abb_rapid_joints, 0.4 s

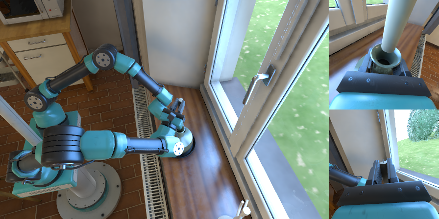R joints 6 35 90 112 68 37, 724 -146 368, 59 73 34, 78 -63 -1, 17. L joints -13 60 80 107 40 33, 734 -145 135, 48 -86 -17, -88 -48 -2, 46. Camera 557 -706 1043, 11 62 -78, 98 -20 -2
T_ROB_R: MoveAbsJ [5.7,35.5,89.7,112.3,68.0,37.5], vmax, fine, tool0;
T_ROB_R: g_MoveTo 17.1;
T_ROB_L: MoveAbsJ [-13.4,59.6,79.5,106.8,40.3,33.0], vmax, fine, tool0;
T_ROB_L: g_MoveTo 45.5;

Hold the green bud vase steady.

T_ROB_R: MoveAbsJ [6.8,37.2,90.5,112.5,69.7,35.4], vmax, fine, tool0;
T_ROB_R: g_MoveTo 0.0;
T_ROB_L: MoveAbsJ [-13.5,59.7,79.5,106.4,40.0,33.7], vmax, fine, tool0;
T_ROB_L: g_MoveTo 40.1;
